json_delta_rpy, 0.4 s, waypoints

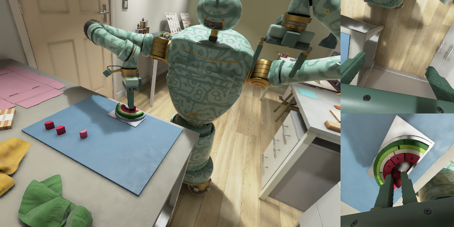R 425 -240 822, 14 15 -98, -75 -63 -20, 15. L 344 226 1077, 0 0 -100, 0 100 0, 110. Base. Camera 977 78 1218, -81 -21 -55, -34 93 15

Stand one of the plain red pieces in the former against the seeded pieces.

{"right": {"position": {"x": 1.5, "y": 2.5, "z": -9.0}, "rotation": {"roll": 0.0, "pitch": 0.2, "yaw": 6.2}, "grip": 0.11}, "left": {"position": {"x": 0.0, "y": 0.2, "z": 0.0}}, "base": {"forward": 0.0, "left": 0.1, "turn_left": 0.0}}
